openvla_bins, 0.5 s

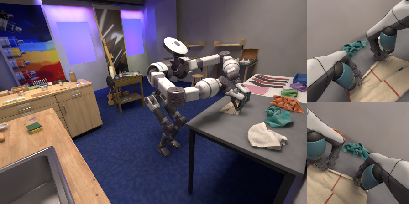R 685 46 1141, 25 87 42, 73 12 -68, 0, tips 20 51 153, 31 61 155, 5 61 154. L 770 4 1225, 3 96 29, -52 -24 82, 0, tips 20 -46 153, 30 -62 155, 6 -62 153. Base. Camera 1407, -8 -91 -41

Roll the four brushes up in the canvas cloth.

117 107 131 121 131 124 1 128 128 128 128 128 128 128 128 128 121 113 129 122 130 124 0 128 128 128 128 128 128 128 128 128 128 128 128
